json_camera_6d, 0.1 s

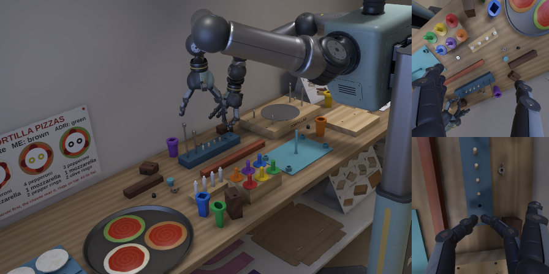R 95 -58 1900, -14 92 37, -66 -37 66, 3, tips 0 -13 145, 23 90 139, 0 8 146, -23 89 140. L -10 -97 1542, 8 88 48, -99 12 -5, 126, tips 0 76 145, 23 -74 147, 0 -74 147, -23 -74 147. Base. Camera 949, -8 -88 -47
{"right": {"position": [0.095, -0.058, 1.900], "rotation": [-0.742, 0.152, -0.653, -0.655, -0.368, 0.659], "gripper": 0.003, "thumb": [0.000, -0.013, 0.145], "index": [0.023, 0.090, 0.139], "middle": [0.000, 0.008, 0.146], "ring": [-0.023, 0.089, 0.140]}, "left": {"position": [-0.010, -0.097, 1.542], "rotation": [0.098, 0.468, -0.878, -0.992, 0.116, -0.049], "gripper": 0.126, "thumb": [0.000, 0.076, 0.145], "index": [0.023, -0.074, 0.147], "middle": [0.000, -0.074, 0.147], "ring": [-0.023, -0.074, 0.147]}, "base": [0.000, 0.000, 0.000]}

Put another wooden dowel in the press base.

{"right": {"position": [0.133, -0.092, 1.913], "rotation": [-0.743, 0.151, -0.652, -0.655, -0.363, 0.663], "gripper": 0.000, "thumb": [0.000, -0.007, 0.143], "index": [0.023, 0.090, 0.140], "middle": [0.000, -0.002, 0.142], "ring": [-0.023, 0.090, 0.139]}, "left": {"position": [-0.009, -0.098, 1.543], "rotation": [0.098, 0.468, -0.878, -0.992, 0.115, -0.050], "gripper": 0.126, "thumb": [0.000, 0.076, 0.145], "index": [0.023, -0.074, 0.147], "middle": [0.000, -0.074, 0.147], "ring": [-0.023, -0.074, 0.147]}, "base": [0.000, 0.000, 0.000]}
